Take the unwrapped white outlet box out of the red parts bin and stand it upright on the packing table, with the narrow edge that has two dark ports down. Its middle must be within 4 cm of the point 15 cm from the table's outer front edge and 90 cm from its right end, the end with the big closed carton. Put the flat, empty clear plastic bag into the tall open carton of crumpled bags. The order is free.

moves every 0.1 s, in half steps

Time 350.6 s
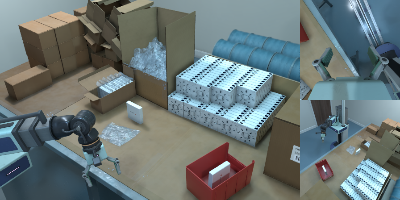C534 R449721455523594476408513462096e412673471

hold
R510500503504512495500
R523500507512530490500
R545500513523556485500
R565502518533578478500
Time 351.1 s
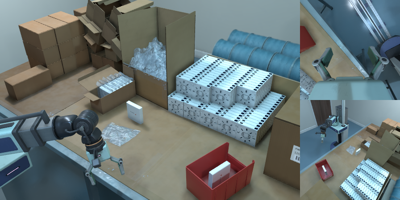C534 R454721457524595479404521482096e414673471

R576502522541594476500
R582502523544604475497
R584502524547608476500
R586502524548608479496
R586502524551608483500
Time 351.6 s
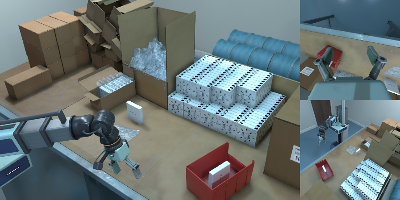C534 R471722462529595490426529560092e429673469

R586500524552608485500
R586500524553608488500
R586500524552608490500
R586502524554608491500
R586502524556608494497
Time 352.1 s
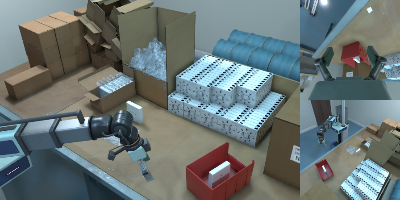C534 R488722466533594501487504599092e444673468

R586502524557606497500
R585500522558606500497
R584500524558606504500
R584500524560604505500
R586502524561604508500
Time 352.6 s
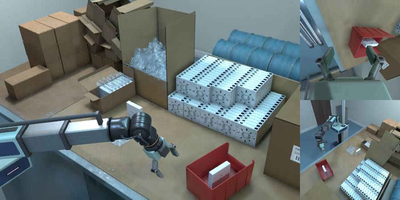C534 R508722472539591513565463566088e460674467

R586502524562602510500
R586502524564602514497
R586500524565602517500
R584500524566600519500
R586500524565600521500
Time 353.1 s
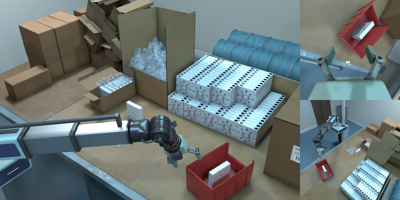C534 R526722477543587525590460485085e475676465

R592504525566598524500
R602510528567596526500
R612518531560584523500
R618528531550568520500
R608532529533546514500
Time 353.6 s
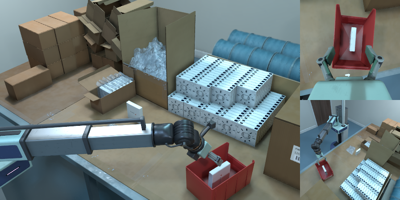C534 R549725484547582534564494424085e495680466

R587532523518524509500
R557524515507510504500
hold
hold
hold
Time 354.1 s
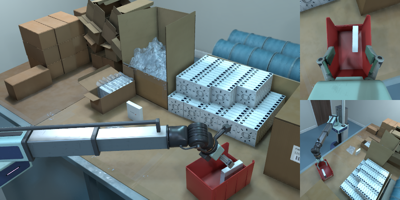C534 R558729486547581535559500419085e507685468

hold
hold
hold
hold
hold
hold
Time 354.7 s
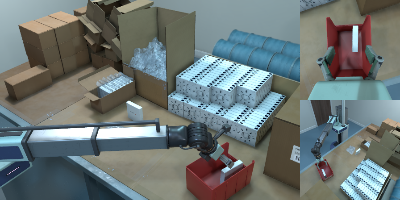C534 R558729486547581534559500419085e507685468

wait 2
R516510503501502498485
R535520506501504498463
R556532509501506498500
R566542510501506498460
R557548510501506498500
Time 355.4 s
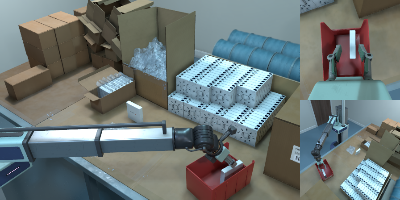C534 R566734487549580534557500418041e513689469

R541554507
R521558503
R506560501
R500554500
R498544499
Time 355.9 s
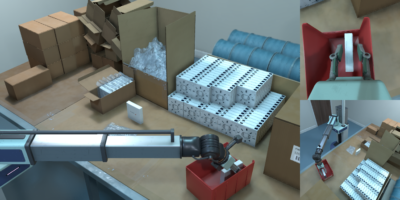C534 R571746488550580533555500417042e518700470

R500530500
hold
hold
hold
R500500500500502500476
hold
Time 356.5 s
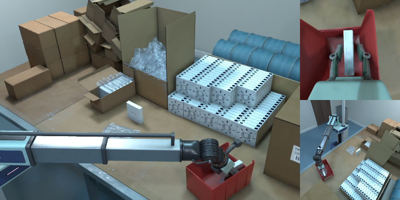C534 R571749488550580533555500416042e518703471

hold
hold
R500496500
R500476500
R500448500500500500495
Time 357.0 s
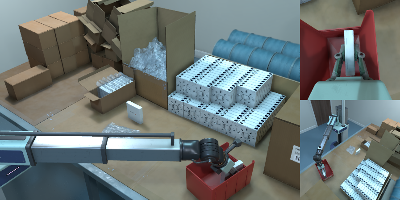C534 R571749488550580533554500416022e518703471

R498410499
R498384499
R498368499
R495362502498496499500
R476372508488488492500
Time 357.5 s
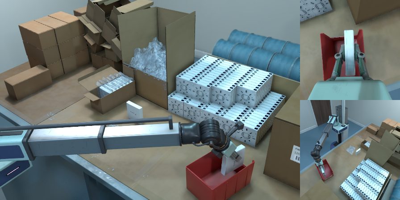C534 R571725488550580533555500416021e517682471

R452392516476478486500
R425432526463470480500
R410470529455464478500
R404502533451460478500
R401516534450458480500
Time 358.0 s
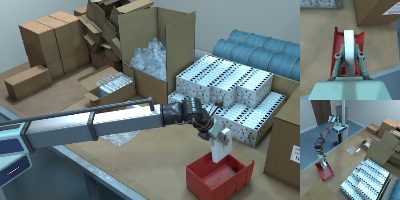C534 R556712493555580523569472433021e500670480

R402520532450458480500
R401522534449458482500
R402522532448458483500
R399522533447458485500
R400522531446460487500
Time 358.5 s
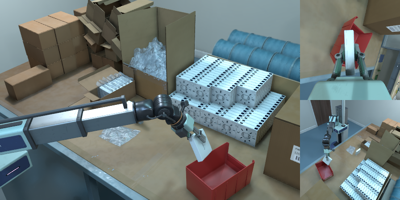C534 R535716500560579511578444473021e476675492

R399522533444460488500
R402522532443460490500
R401524534444460491500
R402522532444460492500
R401522534443462494500
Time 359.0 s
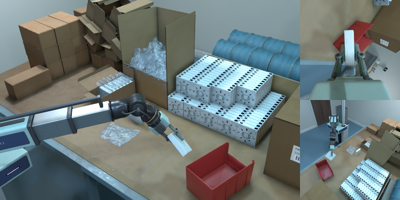C534 R514721507566575497574436522021e452681504

R401522534442462496500
R399522533444462497500
R400522531443464499500
R399522533442464500500
R399526533441466502500
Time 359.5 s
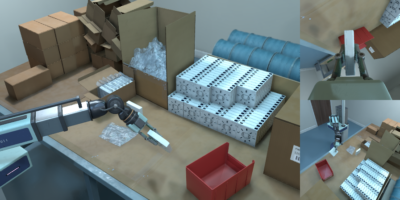C534 R493726514570570485560454565021e429688516

R396532536441466502500
R391542536440468504500
R388556537445470504500
R393568536451474505500
R402580532462480506500
